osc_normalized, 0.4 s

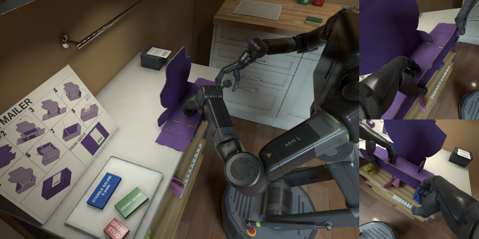R 382 -162 855, -6 42 -90, 99 17 1, 48, tips 15 15 124, 21 78 125, 4 79 125, -13 79 122, -28 80 109. L 455 46 840, -15 -14 -98, -84 54 5, 48, tips 16 -14 124, 21 -76 125, 4 -77 124, -12 -71 121, -27 -74 109. Base. Camera 290 770 1539, 23 -67 -70, -94 -35 2

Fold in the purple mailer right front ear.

[0.290, 0.173, 0.003, -0.007, 0.009, -0.004, 0.00, 0.000, 0.000, 0.000, 0.000, 0.000, 0.000, 0.000, 0.000, 0.000, 0.000, 0.000, 0.000, 0.000, 0.000, 0.000, 0.002, 0.002, -0.001, 0.000, 0.000, 0.000, 0.02, -0.006, -0.004, 0.000, 0.000, 0.007, 0.000, 0.000, 0.000, 0.000, 0.000, 0.000, 0.000, 0.000, 0.000, 0.000, 0.000, 0.000, 0.000]
